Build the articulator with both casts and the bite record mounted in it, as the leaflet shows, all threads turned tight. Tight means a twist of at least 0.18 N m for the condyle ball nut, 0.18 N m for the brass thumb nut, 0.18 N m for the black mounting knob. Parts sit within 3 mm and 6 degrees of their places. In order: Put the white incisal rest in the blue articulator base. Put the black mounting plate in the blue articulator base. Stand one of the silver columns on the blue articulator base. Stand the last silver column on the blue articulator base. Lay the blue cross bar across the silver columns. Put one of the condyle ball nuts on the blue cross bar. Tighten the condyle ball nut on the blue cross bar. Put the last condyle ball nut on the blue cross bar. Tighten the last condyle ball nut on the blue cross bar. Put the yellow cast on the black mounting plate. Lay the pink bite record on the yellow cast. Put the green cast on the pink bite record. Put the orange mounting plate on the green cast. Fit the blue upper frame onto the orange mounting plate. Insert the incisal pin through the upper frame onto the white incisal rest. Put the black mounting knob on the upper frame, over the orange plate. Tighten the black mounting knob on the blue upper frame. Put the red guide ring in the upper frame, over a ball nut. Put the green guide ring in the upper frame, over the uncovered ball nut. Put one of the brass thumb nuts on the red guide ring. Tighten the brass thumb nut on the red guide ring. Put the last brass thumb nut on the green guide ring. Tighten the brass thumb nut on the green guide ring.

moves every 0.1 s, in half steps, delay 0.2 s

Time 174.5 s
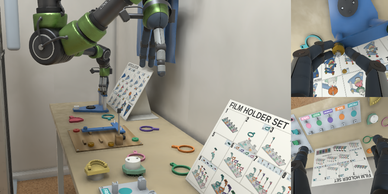C512 R508518439499600500478499597126t500425646i512574647m488574647e436511477 L444587690500600498513502599022t500520644i512480646m488481646e404509600

L500496500500492500500t500503501i500498500m500498501
L498492500500470500500t500503501i500498500m500498501
L498488500500440500500t500503501m500498501
L496490501500408500500m500498500
L494494501500386500500
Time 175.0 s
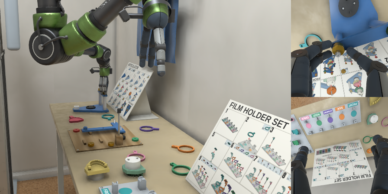C512 R508518439499600500478499597126t500425646i512574647m488574647e436511477 L444587690500600498507502600029t500524645i512477646m488477646e405508600

L494496499500374502500m500499500
L496498499502372502500
L495498497500370502500
L495498497500370502500
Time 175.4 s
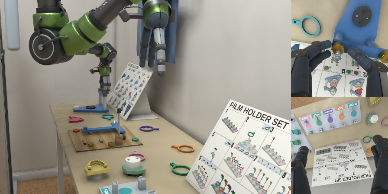C512 R508518439499600500478499597126t500425646i512574647m488574647e436511477 L443586690502600498446503584032t500525645i512476646m488476646e409506605

L497496495498370500500
L497496495498372500500
L498498492498372500500
L500498492498372500500
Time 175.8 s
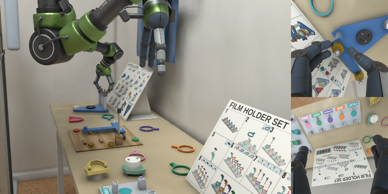C512 R508518439499600500478499597126t500425646i512574647m488574647e436511477 L443586690503600501402503520032t500525645i512476646m488476646e416501617

L500496492498370500500
L501496494498370498500
L501496494498370498500
L503498495498370498500
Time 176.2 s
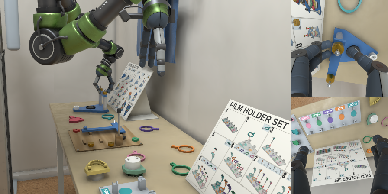C512 R508518439499600500478499597126t500425646i512574647m488574647e436511477 L443586689501600503418503444032t500525645i512476646m488476646e420494628

L503498495498370498500
L503498497499372496500
L504498499499372496500
L504498499500370498500
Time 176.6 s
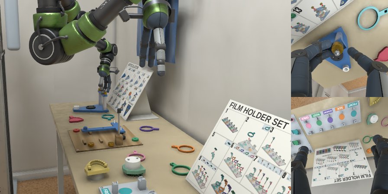C512 R508518439499600500478499597126t500425646i512574647m488574647e436511477 L444586689499600503484502401032t500525645i512476646m488476646e417492633

L504498501500370498500
L504498501502370498500
L502498502502370498500
L502498502502370498500
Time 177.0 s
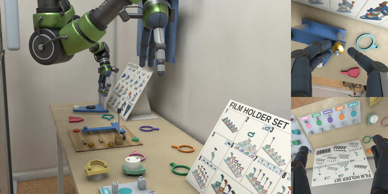C512 R508518439499600500478500597126t500425646i512574647m488574647e436511477 L445586689497600501559503419032t500525645i512476646m488476646e410497627

L500498502503370497500
L498498502504370499500
L497498503504370499500
L497498503504376499500
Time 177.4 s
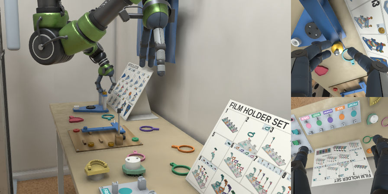C512 R508518439499600500478500597126t500425646i512574647m488574647e436511477 L445586690497600499599503487032t500525645i512476646m488476646e405504614

L497502503504392499500
L497506503504418499500
L498504500504452499500
hold
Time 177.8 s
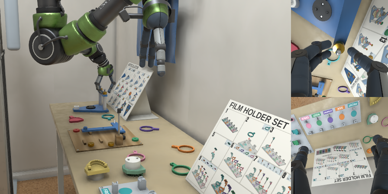C512 R508518439499600500478499597126t500425646i512574647m488574647e436511477 L445586690498600497581503559032t500525645i512476646m488476646e403508603

L500500500502494500500
hold
hold
L498498498t500495500i500505500m500506500
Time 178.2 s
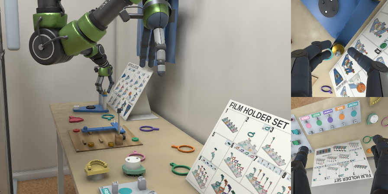C512 R508518439499600500478499597126t500425646i512574647m488574647e436511477 L445586690499600498566502575032t500525645i512476646m488476646e402508601

Lt500493500
Lt500492498i500506499m500506499
Lt500497500i500503500m500504500
Lt500496500i500501500m500504500
